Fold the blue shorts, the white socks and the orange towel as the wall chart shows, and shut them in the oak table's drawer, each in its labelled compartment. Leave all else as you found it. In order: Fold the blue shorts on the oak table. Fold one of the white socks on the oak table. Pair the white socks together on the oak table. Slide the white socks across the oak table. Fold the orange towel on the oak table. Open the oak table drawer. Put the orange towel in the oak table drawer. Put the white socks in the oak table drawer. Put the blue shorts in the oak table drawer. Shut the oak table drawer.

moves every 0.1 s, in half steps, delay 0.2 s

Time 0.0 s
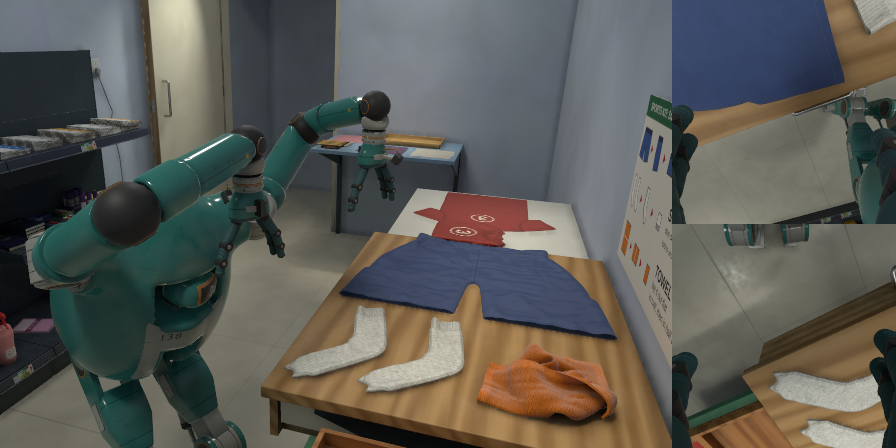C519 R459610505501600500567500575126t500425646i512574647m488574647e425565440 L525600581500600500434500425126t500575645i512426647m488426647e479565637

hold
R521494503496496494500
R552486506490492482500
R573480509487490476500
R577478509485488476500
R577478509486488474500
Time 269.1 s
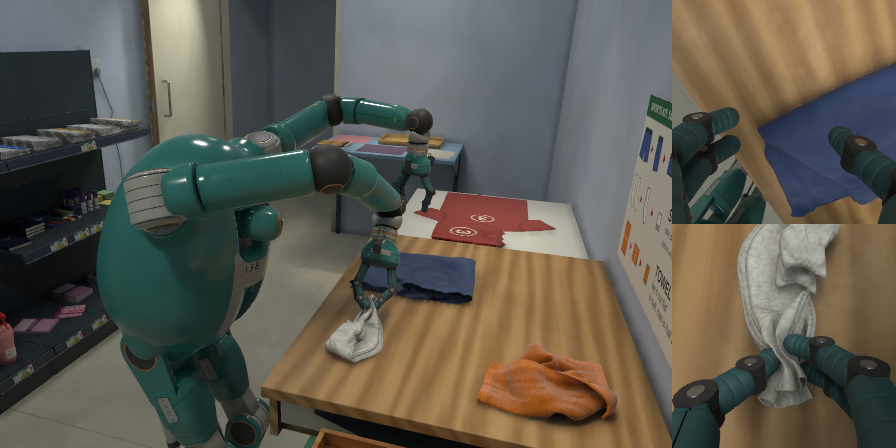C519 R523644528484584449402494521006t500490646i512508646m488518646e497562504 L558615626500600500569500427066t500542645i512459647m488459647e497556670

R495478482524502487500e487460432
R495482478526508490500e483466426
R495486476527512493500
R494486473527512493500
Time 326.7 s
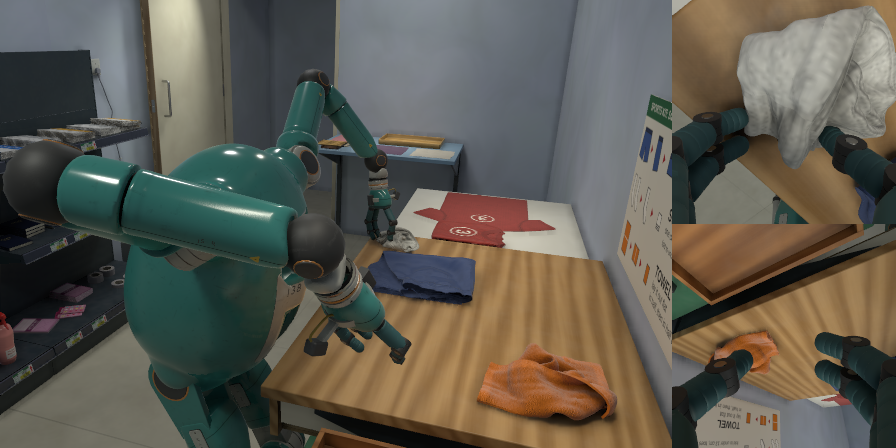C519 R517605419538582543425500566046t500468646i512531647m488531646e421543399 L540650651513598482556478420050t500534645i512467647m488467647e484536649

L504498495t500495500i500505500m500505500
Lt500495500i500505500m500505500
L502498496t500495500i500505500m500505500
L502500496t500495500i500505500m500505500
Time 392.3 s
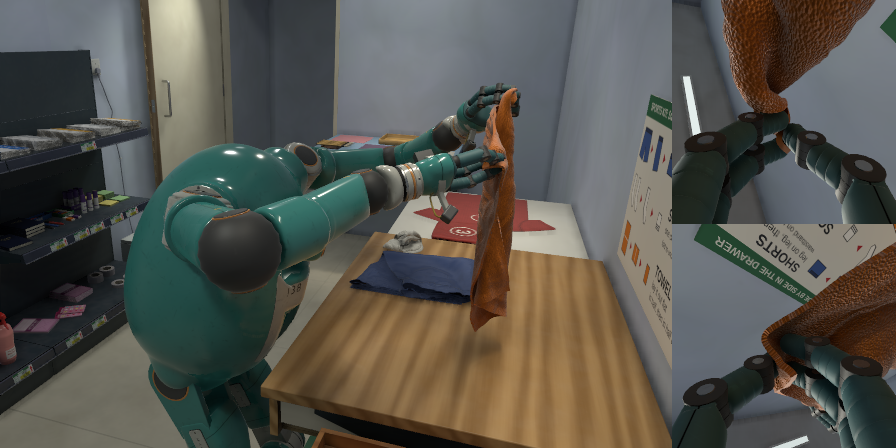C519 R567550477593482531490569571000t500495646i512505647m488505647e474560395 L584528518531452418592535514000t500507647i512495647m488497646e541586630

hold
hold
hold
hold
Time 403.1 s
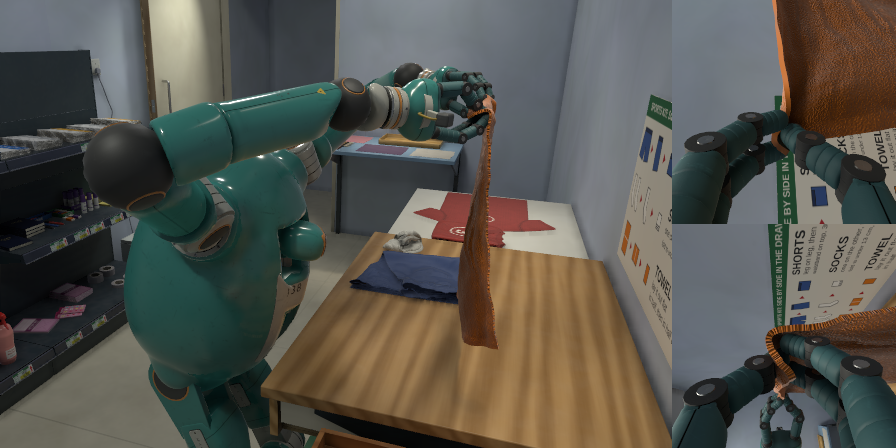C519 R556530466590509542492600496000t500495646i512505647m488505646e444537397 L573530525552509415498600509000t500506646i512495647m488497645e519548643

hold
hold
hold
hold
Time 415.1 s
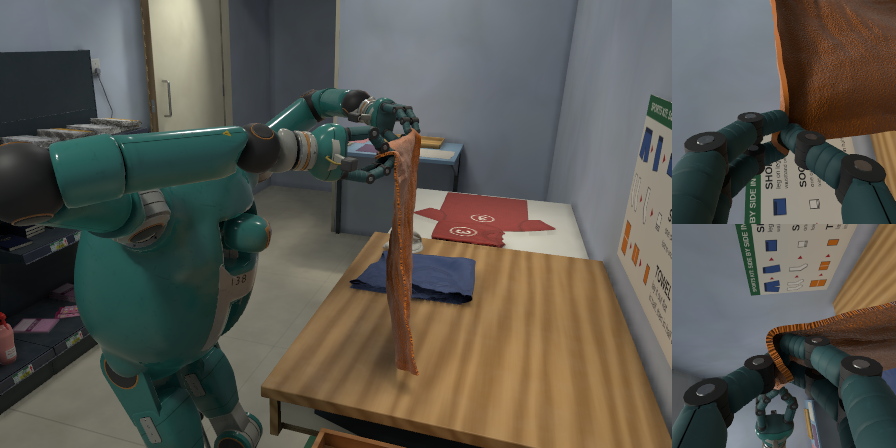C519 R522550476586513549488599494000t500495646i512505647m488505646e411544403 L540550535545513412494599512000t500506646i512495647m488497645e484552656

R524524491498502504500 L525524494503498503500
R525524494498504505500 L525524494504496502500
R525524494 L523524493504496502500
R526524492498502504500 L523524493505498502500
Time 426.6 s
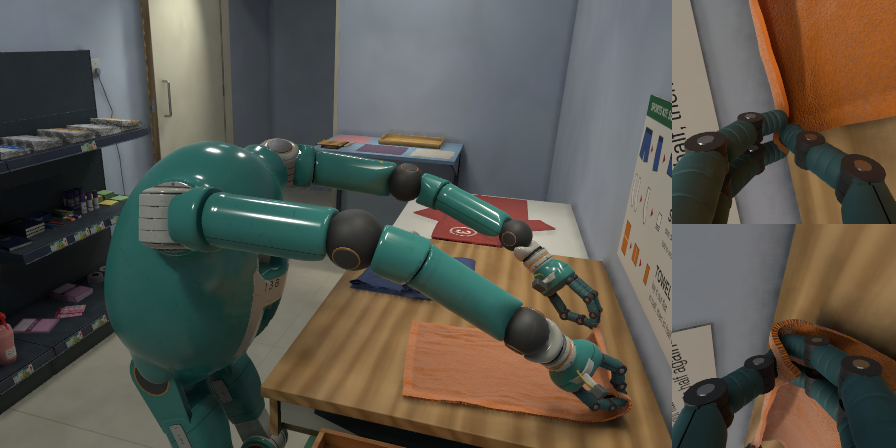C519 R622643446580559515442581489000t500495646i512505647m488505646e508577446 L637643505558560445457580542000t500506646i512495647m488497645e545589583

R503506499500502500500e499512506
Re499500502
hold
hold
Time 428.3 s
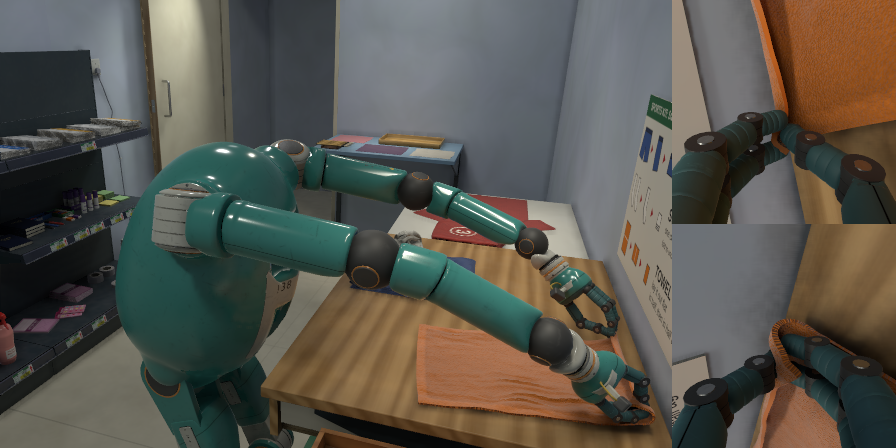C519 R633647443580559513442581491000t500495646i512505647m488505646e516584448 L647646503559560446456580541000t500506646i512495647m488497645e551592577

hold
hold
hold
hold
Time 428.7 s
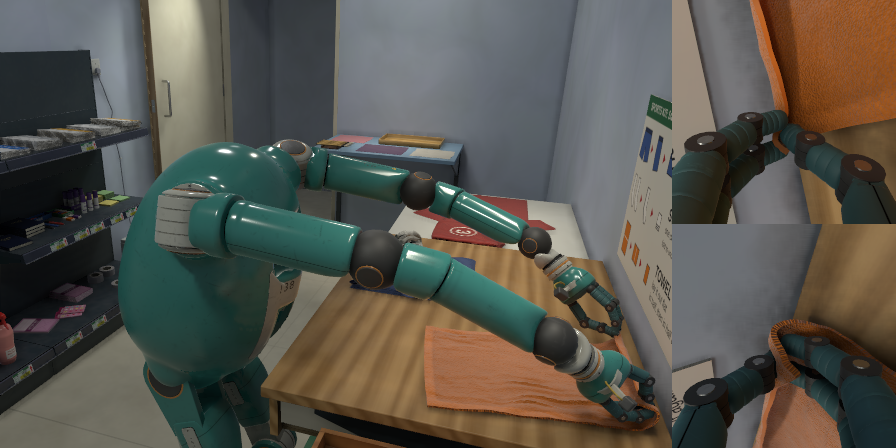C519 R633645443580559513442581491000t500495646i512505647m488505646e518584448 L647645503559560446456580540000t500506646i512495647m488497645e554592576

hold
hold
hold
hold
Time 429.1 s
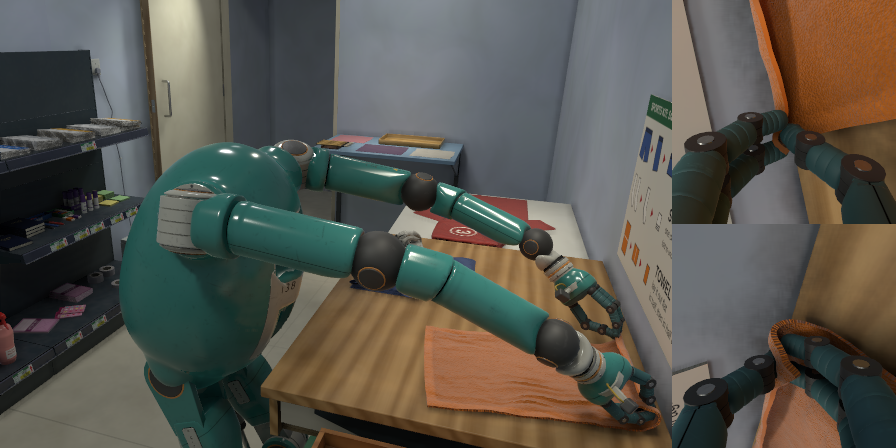C519 R633646443580559513442581491000t500495646i512505647m488505646e518585448 L648645503559560446456580541000t500506646i512495647m488497645e554592576

R494484499500492500500 L488482501500496500500
R484466502501484498500 L474466504499494497500
R482454501501482498500e485456456 L468458508497494497500
R481462503501480498500 L466468507497494501500
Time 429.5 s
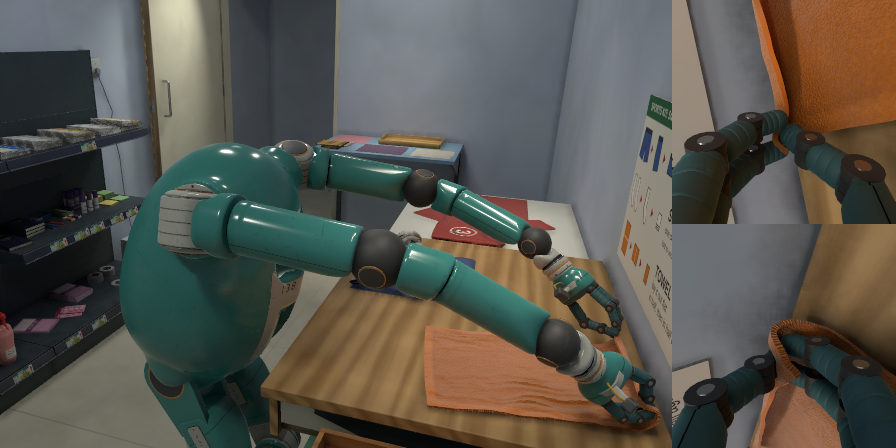C519 R633644443579559516442581488000t500495646i512505647m488505646e518583447 L647643503560560447456580540000t500506646i512495647m488497645e554590578

R483460503501480498500 L469466506497492501500
R481460503501480498500 L471464507498494499500
R477464503501486498500e480470462 L469464506497498497500
R472466503502492496500e475464458 L468466508497502497500
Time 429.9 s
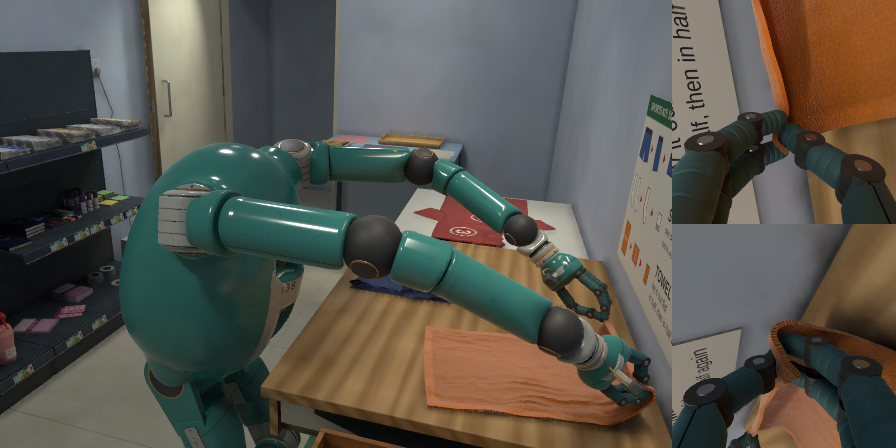C519 R629635444577557527446582481000t500495646i512505647m488505646e515575438 L640635504563558449455582536000t500506646i512495647m488497645e555579587

R472466503502494496500e474460460 L468468508497506497500
R472468505502494496500e474464464 L468468508496506498500
R472472505502494496500 L466470507496506498500
R472462503502494495500 L469462506497506497500
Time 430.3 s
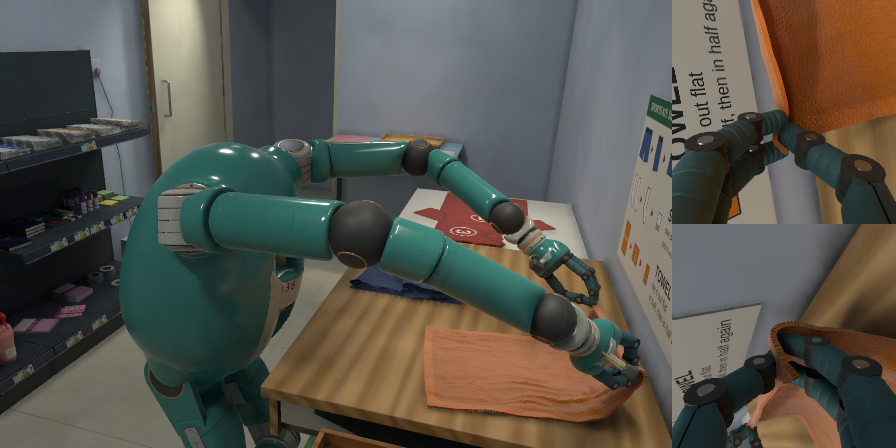C519 R624628444577555532449583478000t500495646i512505647m488505646e510567430 L634628505564555447458583536000t500506646i512495647m488497645e554575595

R470470504502494496500 L467472505497506497500
R472470505502494496500 L469470506497506497500
R472466505502494496500 L468468508497506497500e491480529
R472468505502494496500 L468468508497506497500
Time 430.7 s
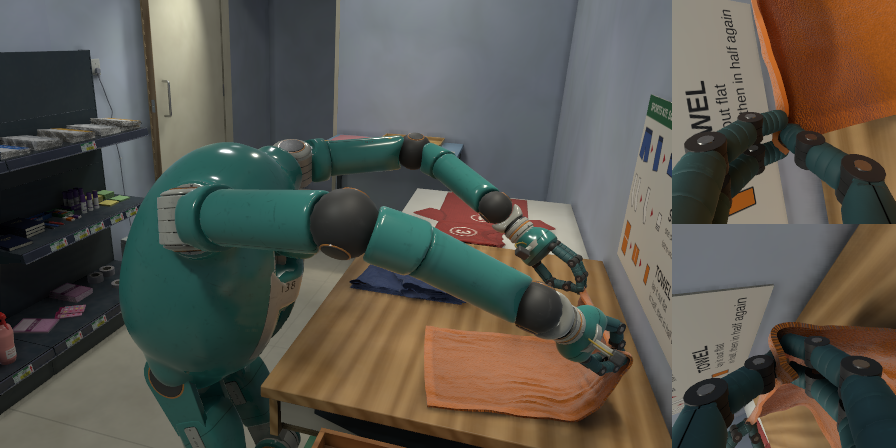C519 R617621446577552537453585477000t500495646i512505647m488505646e504561423 L626621507563552442462585535000t500506646i512495647m488497645e552572603

R470470504503494497500 L466470507497506497500
R470470504503494497500 L464472506
R467472505502494496500 L464474506498504499500
R467472505502494496500 L464474508496506498500
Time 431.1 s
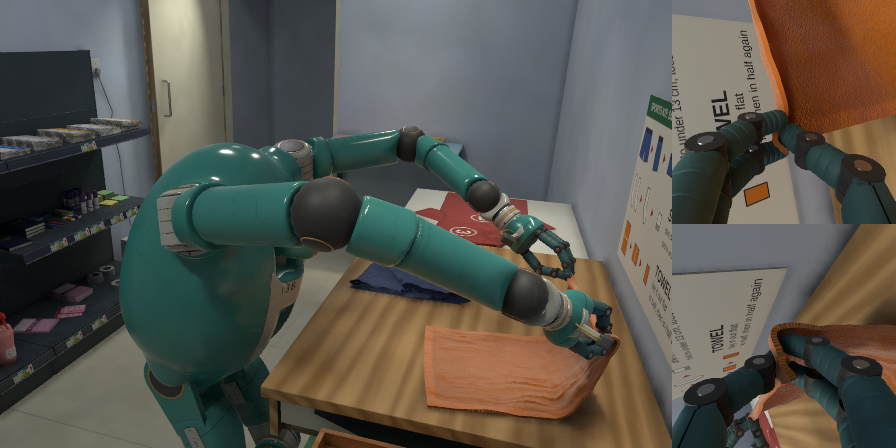C519 R610614447577549541456587477000t500496646i512505647m488505646e498556417 L619614508562549439465587535000t500506646i512495647m488497645e550569609

R468472503502494496500 L464472508496506498500
R468474503 L464474508498504499500
R469474506501496498500 L464472506499504497500
R469476506502494496500 L464476506497506497500
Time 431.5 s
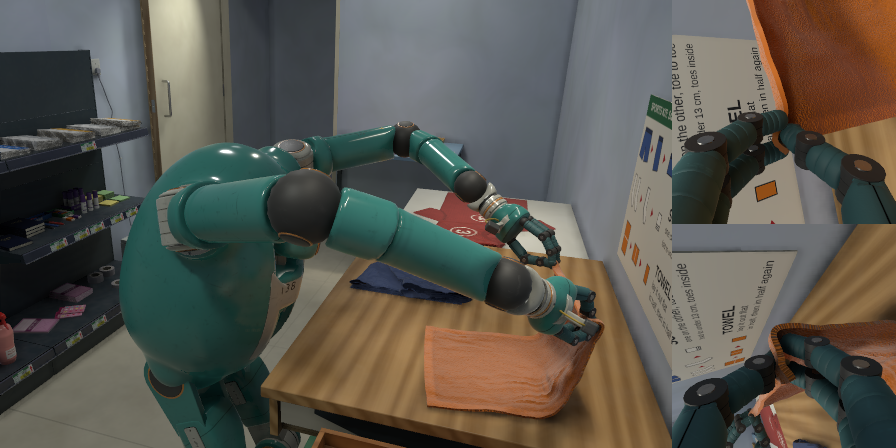C519 R604609448577547544459588476000t500496646i512505647m488505646e491552412 L612609509560547436467588534000t500506646i512495647m488497645e547567615

R467494505502494501500 L465494509500504500500
R465510504498496504500 L464512506503504503500
R464520506498496504500 L464520506503504503500e493498510
R463524505498496504500 L464522506503504503500
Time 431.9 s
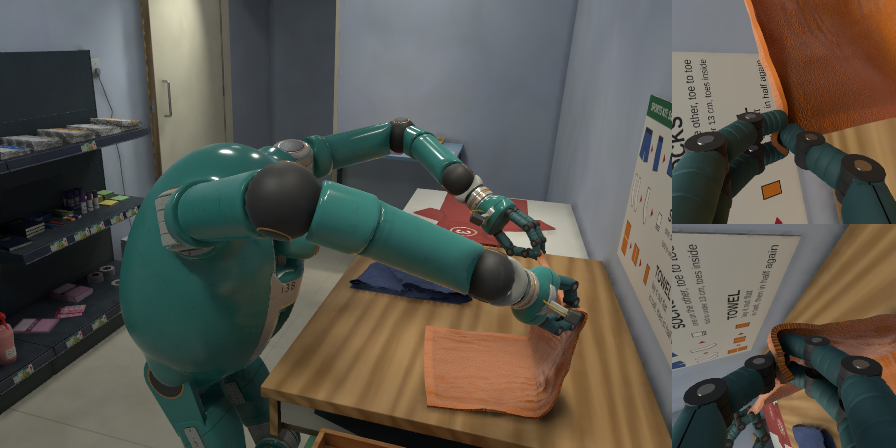C519 R596605449575546547461589476000t500496646i512505647m488505646e485549408 L604605511559546434469589535000t500506646i512495647m488497645e545565620

R463522503498496504500 L464522506504502502500
R465524504498496505500 L464524506505502502500
R465528504496498505500 L466528507505504504500
R466530507496498505500 L466532507505504504500
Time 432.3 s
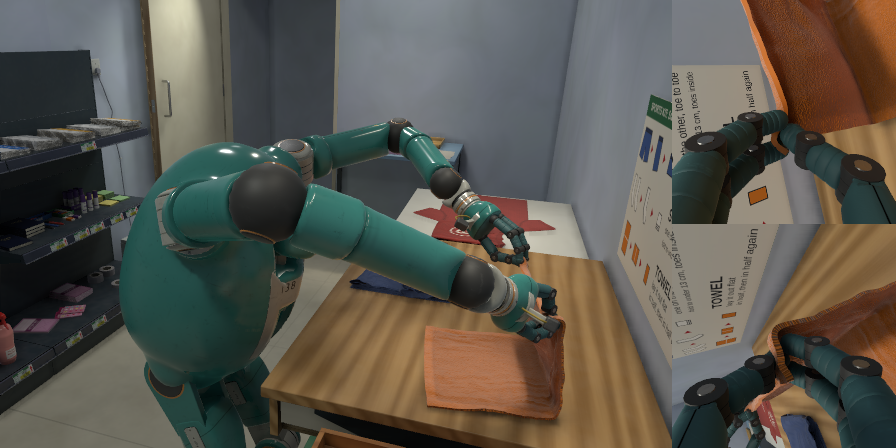C519 R589610450573549548459587473000t500496646i512505647m488505646e481549406 L596610512556549433469587538000t500506646i512495647m488497645e543566622

R465536504498498505500 L466536507505502504500
R465536504498498505500 L465536504505502504500
R467536505496496505500 L467536505505502504500
R467536505496496505500 L467536505505502504500
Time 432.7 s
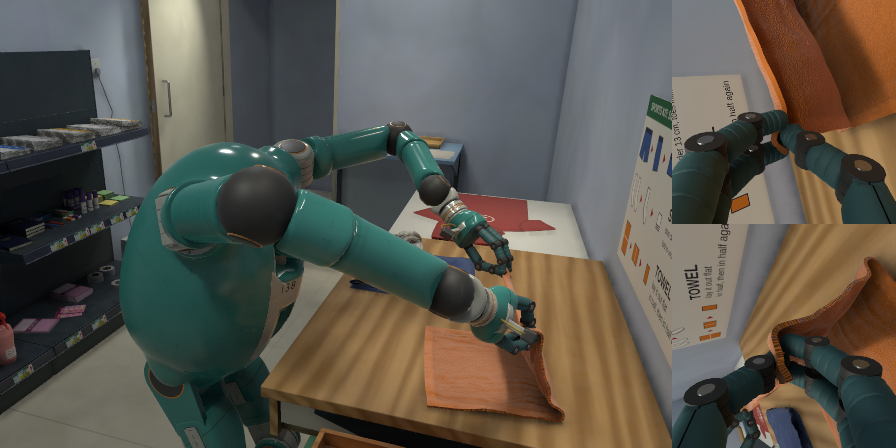C519 R581617451570553548456585471000t500496646i512505647m488505646e478550403 L588617513553553434467585541000t500506646i512495647m488497645e543568624

R465536504498498505500 L466536507505502502500
R467532505498498505500 L467532505505502504500
R479520504 L479520502503502503500
L493508501e501494498
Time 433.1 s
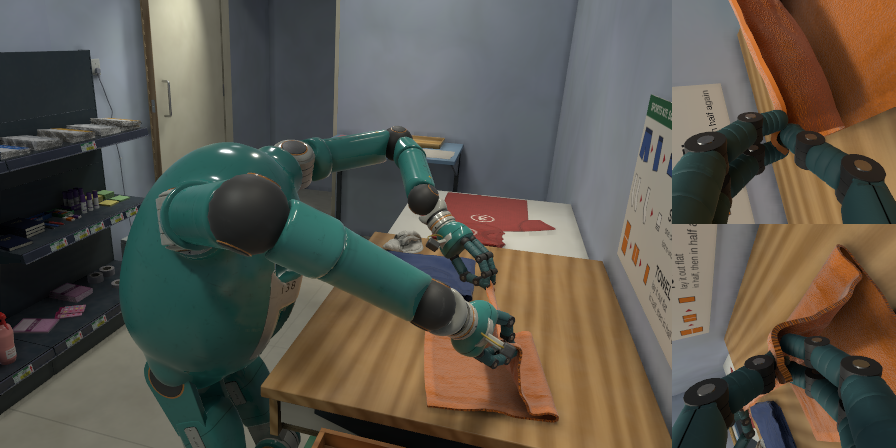C519 R574625452567556548454583468000t500496646i512505647m488505646e476552401 L581624514551556435465583545000t500506646i512495647m488497645e543572625

hold
hold
hold
hold
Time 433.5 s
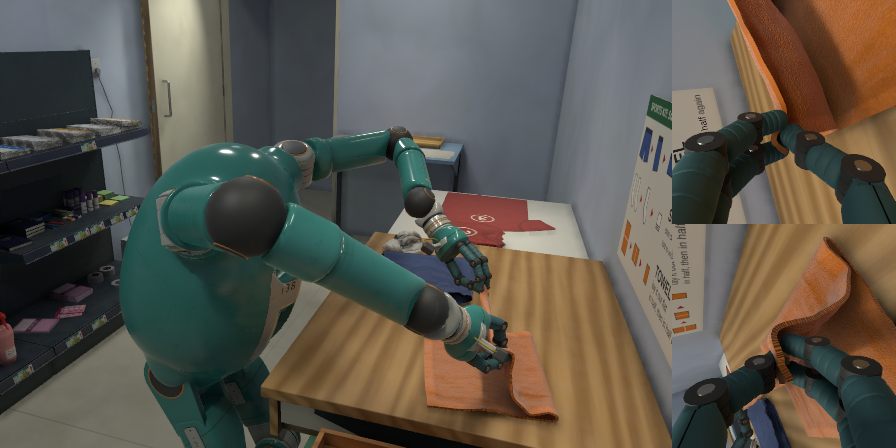C519 R572626453567557548453582467000t500496646i512505647m488505646e475552401 L579626514550558435465582545000t500506646i512495647m488497645e543572625

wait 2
R491510500499500502500 L493508501502500501500
R484520502498500504500 L483518503
R479524502497498503500 L477524503504502502500
R479524504497498503500 L479524504504502502500
R479524504 L479524504504500502500
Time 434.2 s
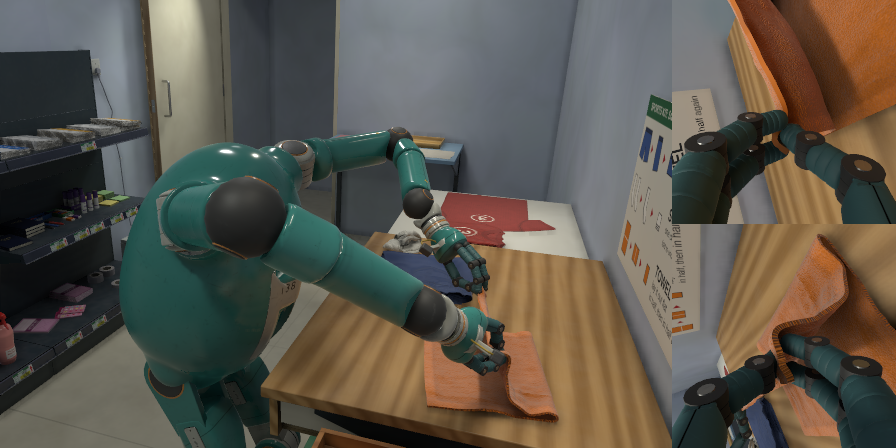C519 R570628453566558547452581466000t500496646i512505647m488505646e475552401 L578628515550558436464581546000t500506646i512495647m488497645e543573625

R479524504498500504500 L479524504503500503500
R477522503498498504500 L479524504503502503500
R479522504497498503500 L480522504504502502500
R479524504498500504500 L478524505504500502500
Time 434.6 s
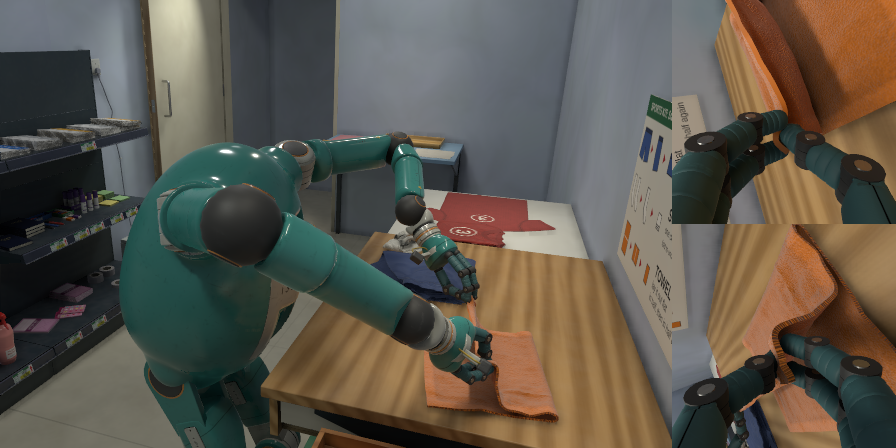C519 R566634453565560547451580465000t500496646i512505647m488505646e474554400 L573633515548561437463580548000t500506646i512495647m488497645e543576624

R479524504498500504500 L479524504503500503500
R479522502498498504500 L479524504503502503500
R479522502497498503500 L479524504504502502500
R479522504 L479522504504500502500
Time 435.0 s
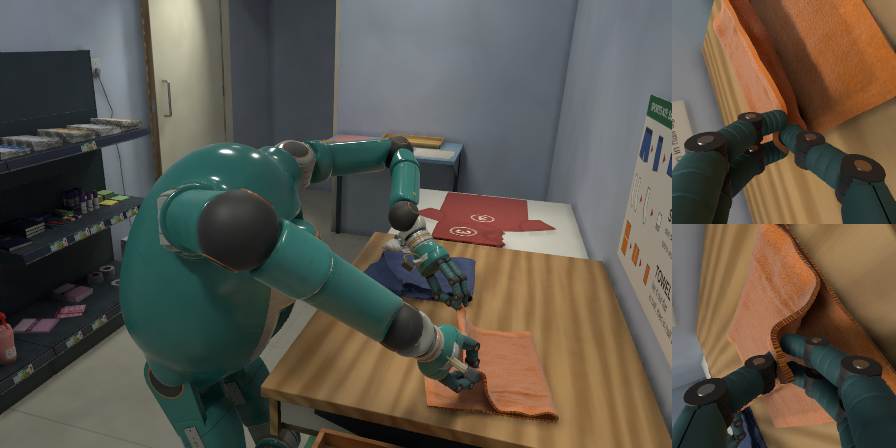C519 R561639454563563546449578463000t500496646i512505647m488505646e473556399 L569638516547563438462578550000t500506646i512495647m488497645e543579624

R477524503499500502500 L478520505
R475524502 L476520505
R476522505499500502500 L476518505502500501500
R476522505 L474518504e502508496
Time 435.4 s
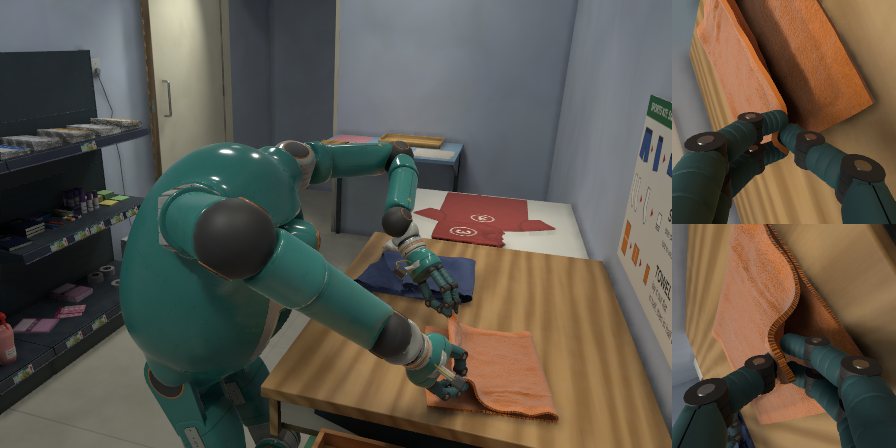C519 R557644455562564546448577462000t500496646i512505647m488505646e472558397 L564643517546565439461576552000t500506646i512495647m488497645e543582624

R477522503499500502500 L476518505502500501500e502508496
R485514500 L486510502e500506500
hold
hold
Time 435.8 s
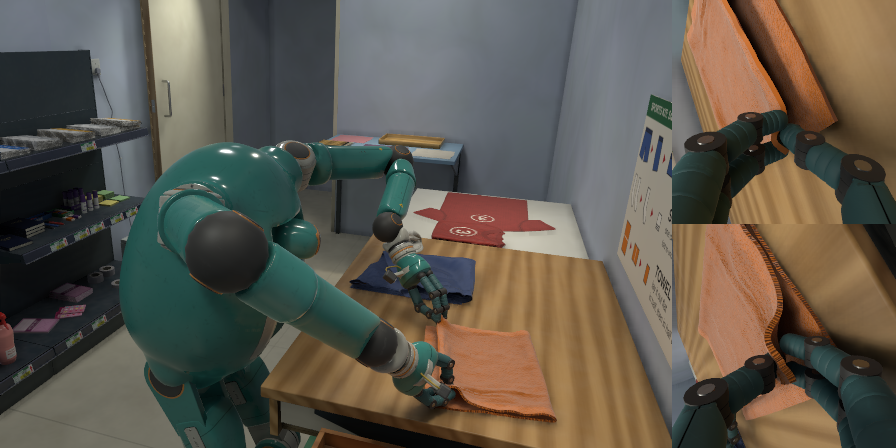C519 R552648456561565545448576461000t500496646i512505647m488505646e470561396 L559646517545565439461576552000t500506646i512495647m488497645e544585624

hold
R500500500
hold
R496500498 L497500501
R494500499 L493500501
R492500499 L490500502
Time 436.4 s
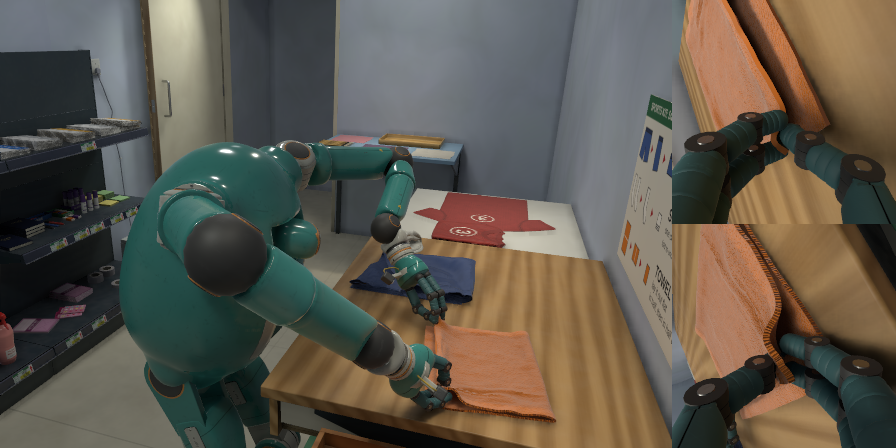C519 R551649456561565545447576461000t500496646i512505647m488505646e470562396 L558647517545565439461576552000t500506646i512495647m488497645e543585624

R493500497 L490498502
R493500497 L492498503
R493500497 L493500501
R495500498
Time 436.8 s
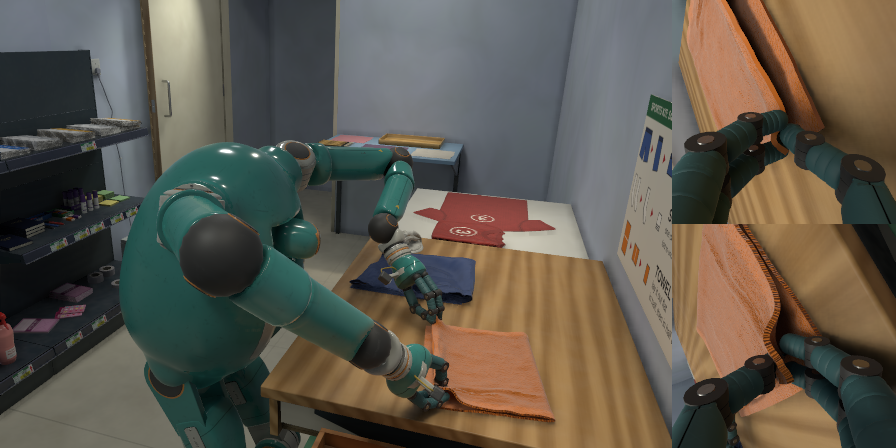C519 R549649455561565545447576461000t500496646i512505647m488505646e468562395 L556647518545565439461576552000t500506646i512495647m488497645e543586624

hold
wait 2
Rt500523486i500481490m500484491 L499498502t500476486i500518491m500513493
R501498498t500508494i500494495m500496496 L499496502t500491493i500505495m500501497
R501496498t500490499i500509499m500510500 L501494503t500509498i500491499m500488501
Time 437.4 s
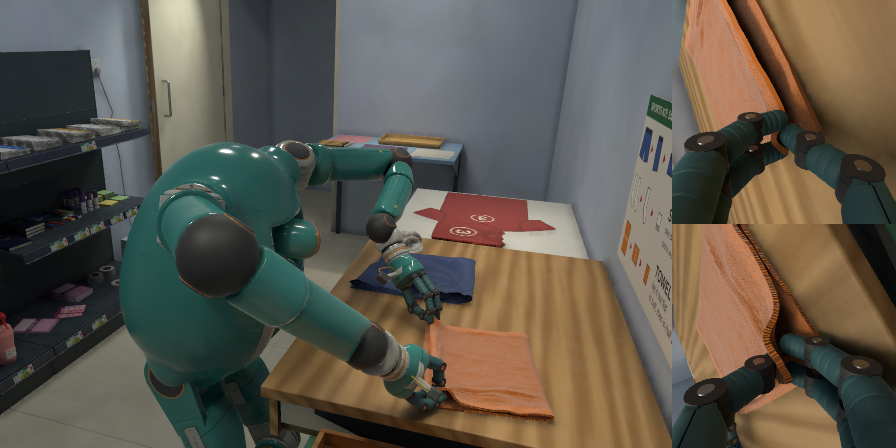C519 R548649455561565545447576461000t500496646i512505647m488505646e468562395 L555647518545565439461576552000t500506646i512495647m488497645e543586624

R499496497t500483500i500514500m500515501 L502494501t500515500i500486500m500483502
R498496499t500482501i500515500m500516501 L499494502t500516500i500486500m500483502
R497496501t500490500i500509500m500509500 L497494501t500510501i500492501m500491501
R498496499t500497500i500504500m500503500 L499496502t500503500m500497500
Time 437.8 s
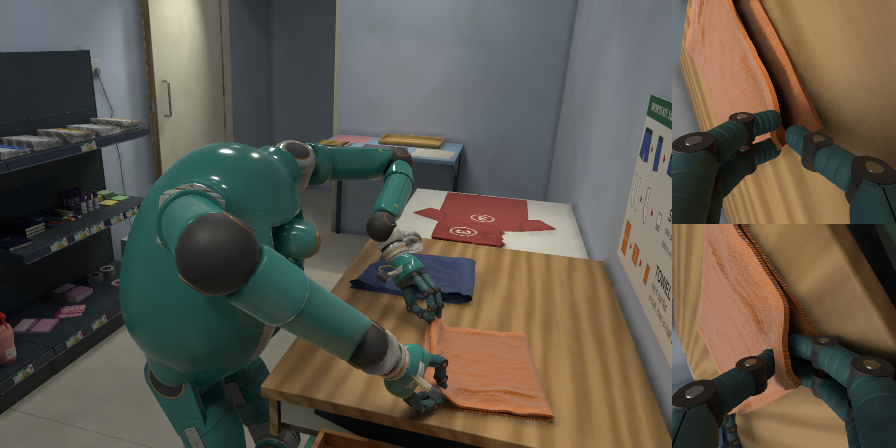C519 R548649455561565545447576461008t500487645i512512646m488512646e467561395 L555647518545565440461576552008t500513645i512487646m488488646e543585624

R495498496t500501500 L498496504
R490500493 L495498506i500501500m500501500
R485500489 L491500511
R482500487 L488500517
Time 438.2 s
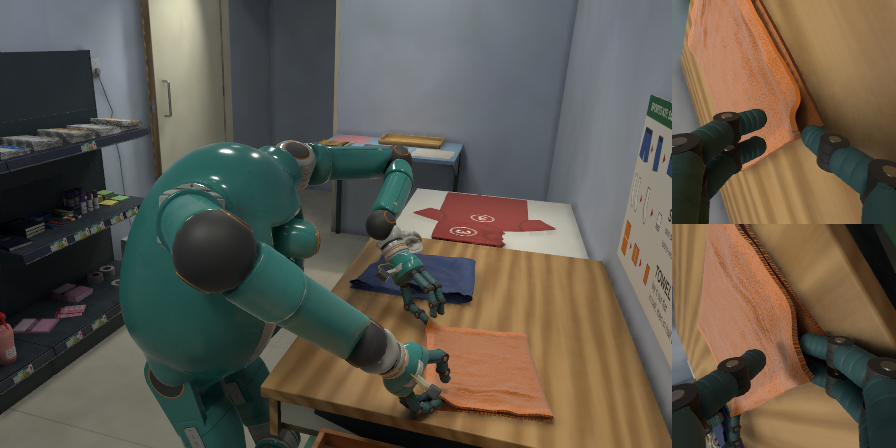C519 R548648454561565545447576461025t500478645i512520646m488520646e467561395 L555646519545565439461576553025t500522645i512479647m488479647e543585625

R480498486 L484500515
R480498486 L479500502500504500500e482550520
R484498486 L482498496e464602530
R485498489 L491498511e442622540
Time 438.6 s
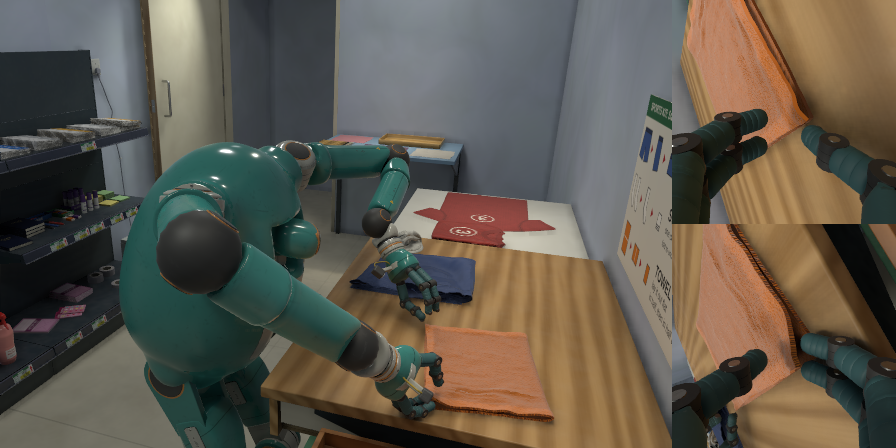C519 R544648452561565545447576461024t500479645i512520646m488520646e462560393 L552645521545565440461576552025t500522645i512480647m488480647e541585627

R488496492 L493492510499502497500e429640527
R490496493 L489486491498506495500e414680487
R492494494 L495486496498502495500e384704452
R492492494 L507496523500494500500e363684438
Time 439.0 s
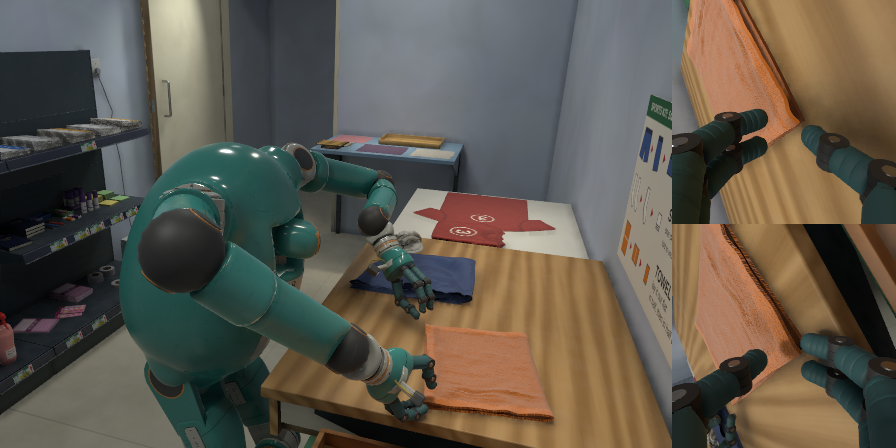C519 R541647449561565545447576461024t500479645i512520646m488520646e458560393 L550645522544566439461575553024t500522645i512480647m488480647e531609633

R494494495 L509502528e385630433
R494494495 Le418588428
R495494496 L501500503501498498500e442558434
R497496497 Le465532460
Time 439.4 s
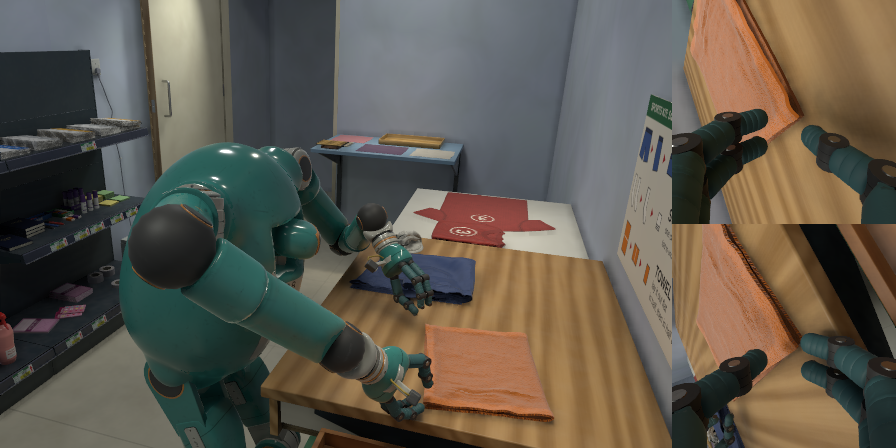C519 R539646448561565545447576461024t500479645i512520646m488520646e456558392 L549644525544566439461575553024t500522645i512480647m488480647e506645622

hold
L502498501
hold
hold
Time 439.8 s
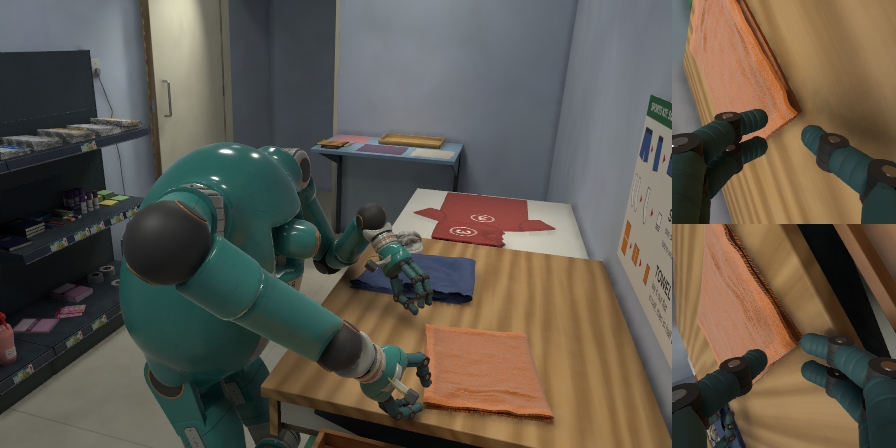C519 R538645447561565545447576461024t500479645i512520646m488520646e455557392 L549644526545566439461575553024t500522645i512480647m488480647e498653613

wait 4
B499501500
B494506500
B488512500
B486515501
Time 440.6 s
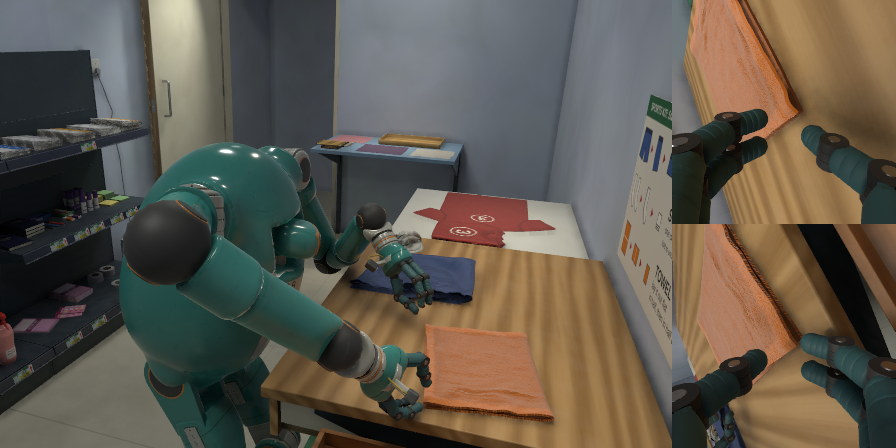C519 R538645448561565545447576461024t500479645i512520646m488520646e455557393 L550644526545566439461575553024t500522645i512480647m488480647e498653613

B490511501
hold
hold
hold
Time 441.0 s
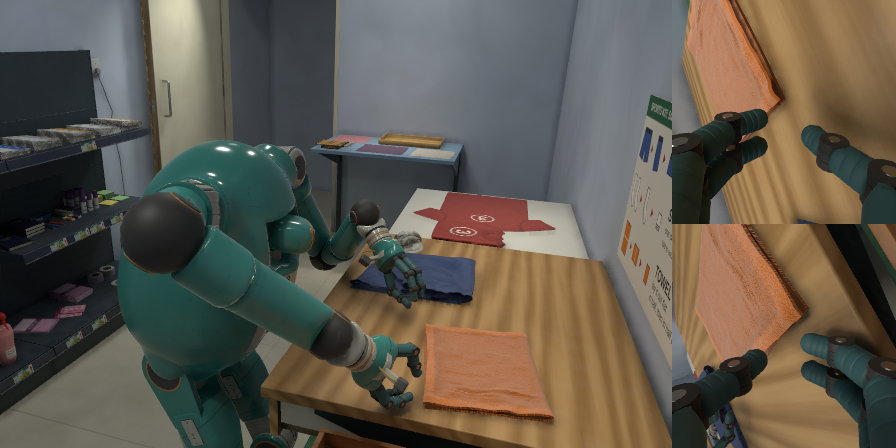C519 R535644455561565545448576461024t500479645i512520646m488520646e452557399 L546643533545565439461576552024t500522645i512480647m488480647e495653619

hold
R498498504
hold
hold
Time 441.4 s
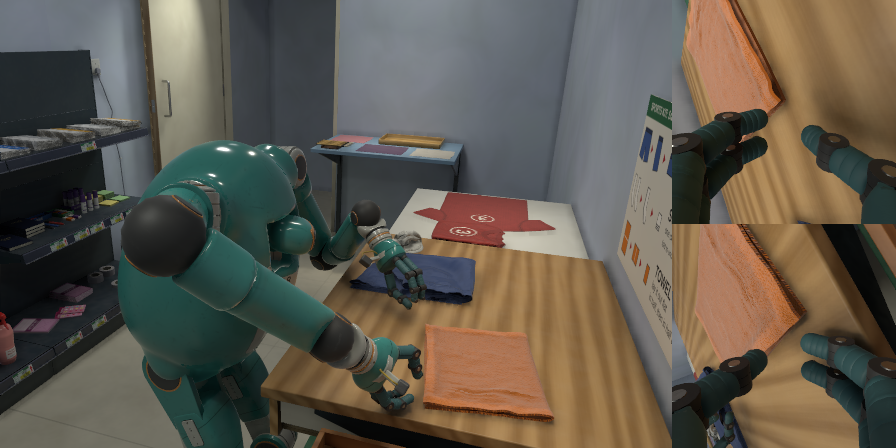C519 R535645454561565545447576461024t500479645i512520646m488520646e452557399 L547644532545566439461575553024t500522645i512480647m488480647e495653619

hold
hold
hold
L506502496
L514502493
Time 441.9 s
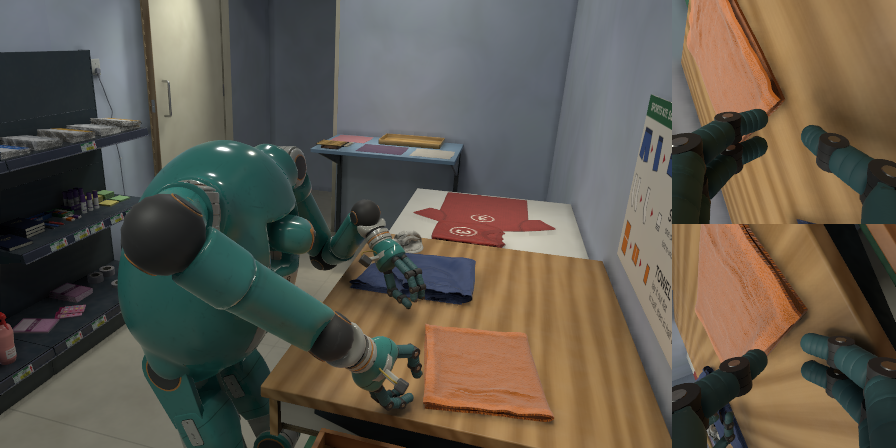C519 R535645454561565545447576461024t500479645i512520646m488520646e452557399 L546644532545566439461575552024t500522645i512480647m488480647e495653619

L517504492
L513504495
L508502497
hold
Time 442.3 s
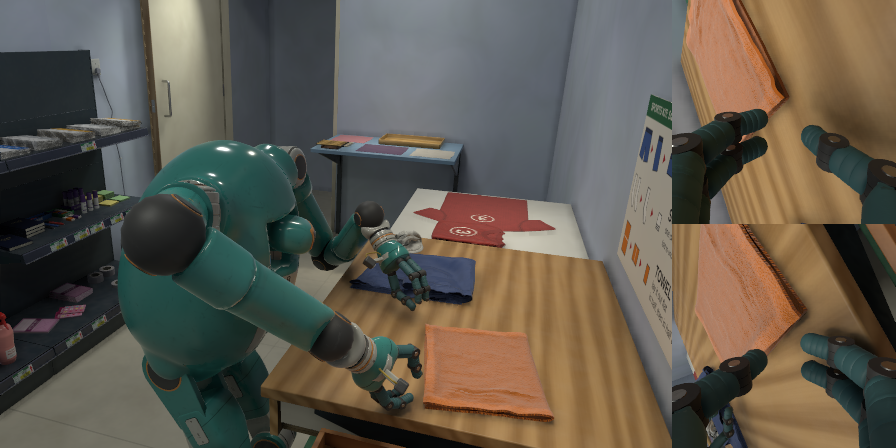C519 R535645454561565545447576461024t500479645i512520646m488520646e452557399 L549644531545566439461575552024t500522645i512480647m488480647e497653618

hold
hold
Le512488517
Le535464544
L500500500e552444561
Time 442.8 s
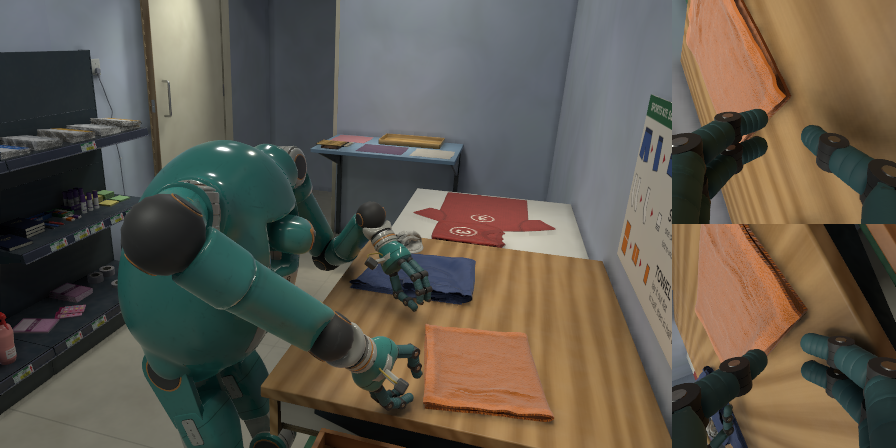C519 R535645454561565545447576461024t500479645i512520646m488520646e452557399 L550644531545566439461575552024t500522645i512480647m488480647e497653618

Le555434562
Le556428556
Le555424549
L499502502e552420541
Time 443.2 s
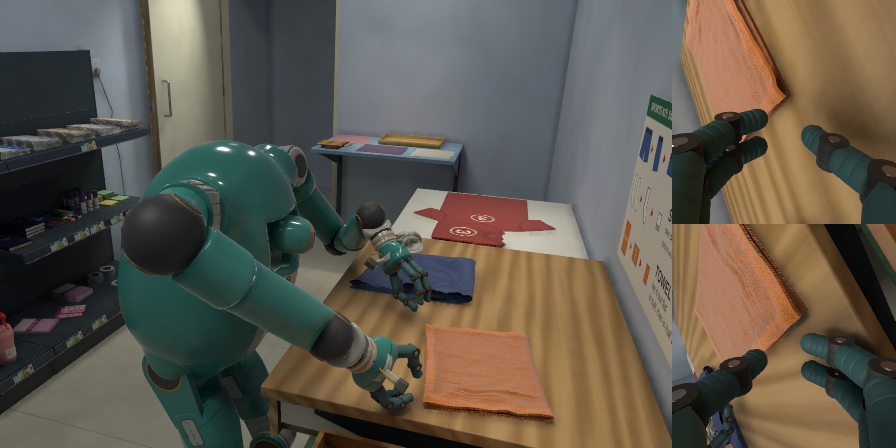C519 R535645454561565545447576461024t500479645i512520646m488520646e452557399 L550644531545565440461576552024t500522645i512480647m488480647e506643629

L499500502499500502500e548420535
L499500502e545420527
Le542420519
Le538422513
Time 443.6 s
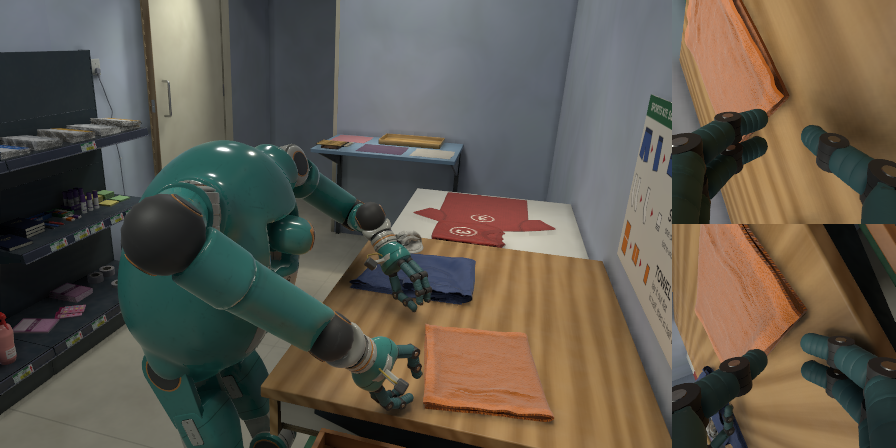C519 R535645454561566545447576461024t500479645i512520646m488520646e452557399 L550645531545565439461576552024t500522645i512480647m488480647e517626638

Le534424507
Le532426501
L501500503e529430498
Le527434494
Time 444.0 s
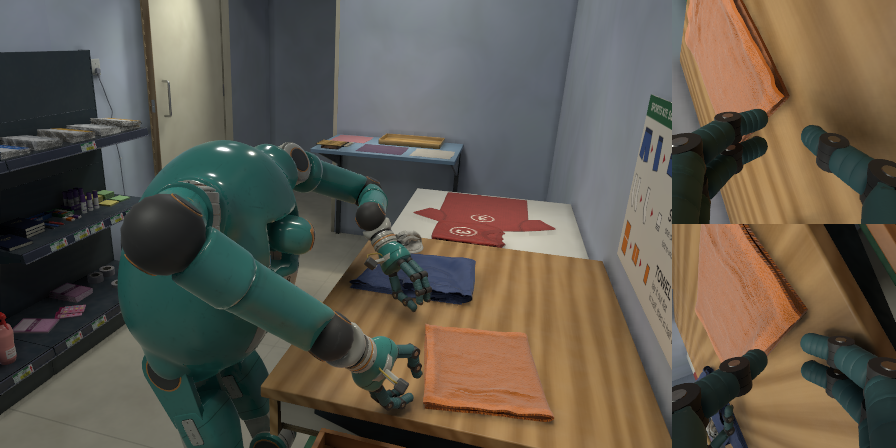C519 R535645454561565545447576461024t500479645i512520646m488520646e452557399 L550644530545565439461576552024t500522645i512480647m488480647e526610641

L500500500501500503500e524438491
L500498500e523440488
Le519446487
Le513466491
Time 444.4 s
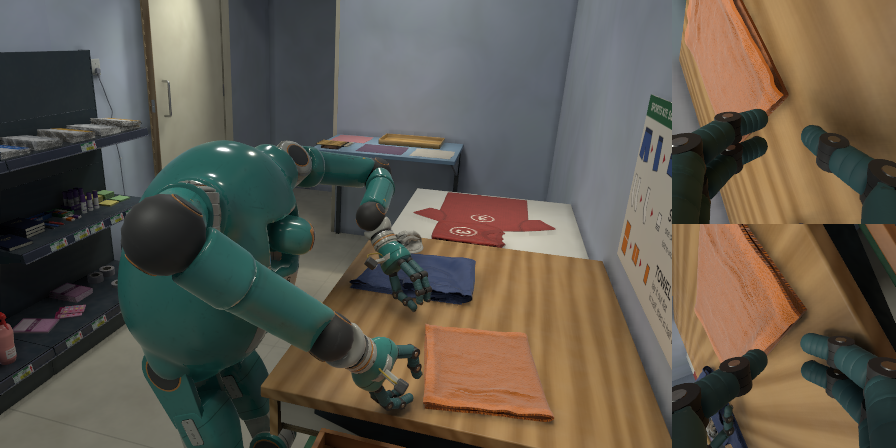C519 R535645454561565545447576461024t500479645i512520646m488520646e452557399 L550644531545565439461576552024t500522645i512480647m488480647e531596640

hold
L500502500
hold
hold
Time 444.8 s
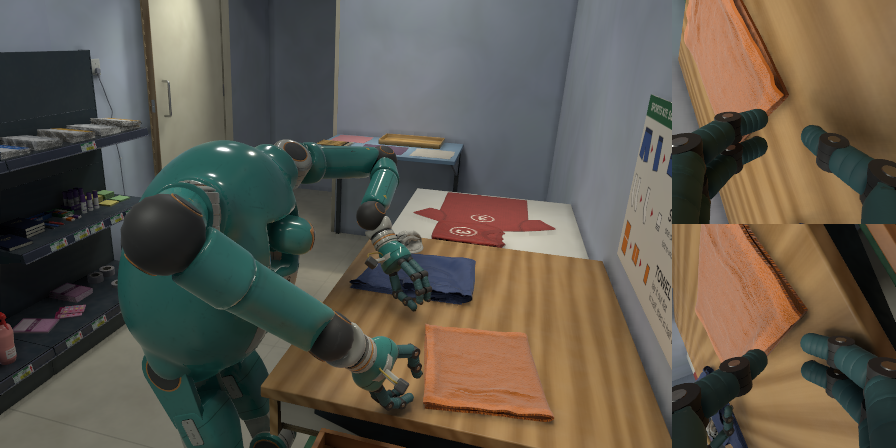C519 R535645454561566545447576461024t500479645i512520646m488520646e452557399 L549644531545566439461575553024t500522645i512480647m488480647e534588639

R510494507506512507500t500493500i500506500m500506500 L503498499504500500500t500506500i500494500m500494500
R520490514512524512500t500485500i500514500m500514500 L504494495511502500500t500514500i500486500m500485500
R523488517514528513500t500487500 L505492494513502499500
R523490517513530515500 L505492494513504499500i500491500
R524488515513530515500 L504492495513504501500
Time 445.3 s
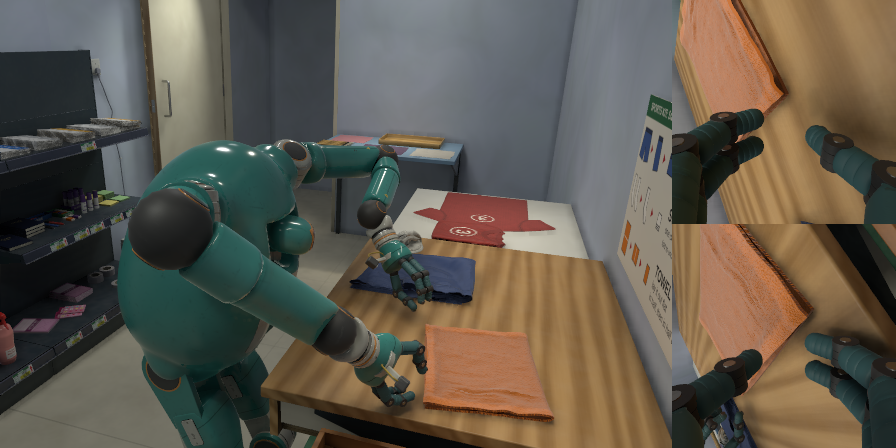C519 R537644455562566543441575469037t500472645i512526647m488526647e454556400 L550644530544568441461573556036t500528646i512475647m488474647e535587637

R524486515515528516500 L504492495513502501500m500499500
R523488517516528514500 L502492495513502501500
R525488518514530513500 L504492495513504499500
R524488515513530515500 L504492495513504499500
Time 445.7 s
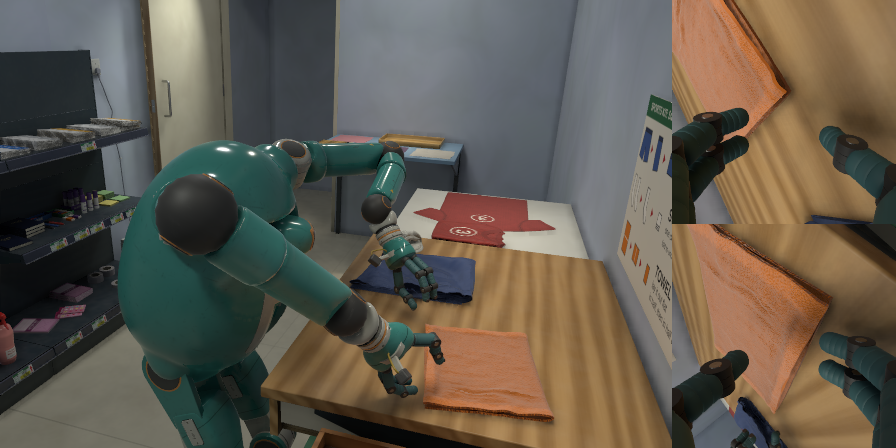C519 R542641459563569536429570491052t500465645i512534647m488534646e461552403 L551642529543573447462568563053t500535645i512466647m488466647e539583633

R524486515513528515500 L505492494513504499500
R524486515513528515500 L505492494513502501500
R525488518516528514500 L505492494513502501500e512478474
R525488518516530514500 L502492495513504501500e510478474
